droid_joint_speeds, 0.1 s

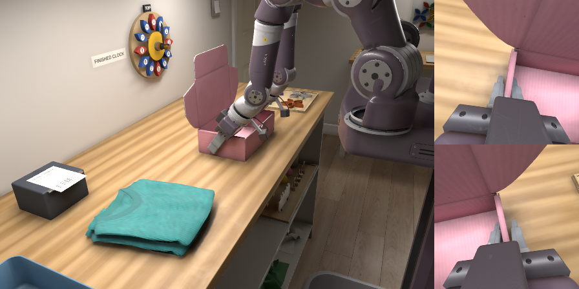R joints -16 49 7 125 28 -37 -9, 479 -137 31, 58 -13 -81, -9 -99 10, 22. L joints -17 26 47 97 28 -26 -14, 487 104 30, 58 4 -81, -1 -100 -5, 16. Torso joints 732. Base. Camera 46 940 492, 41 -80 -43, -89 -45 -3

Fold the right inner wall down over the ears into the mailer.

[-0.02, 0.04, 0.02, -0.03, 0.03, -0.03, 0.00, 0.76, 0.00, 0.00, 0.00, 0.00, 0.00, 0.00, 0.00, 0.84, -0.001, 0.000, 0.000, 0.00]
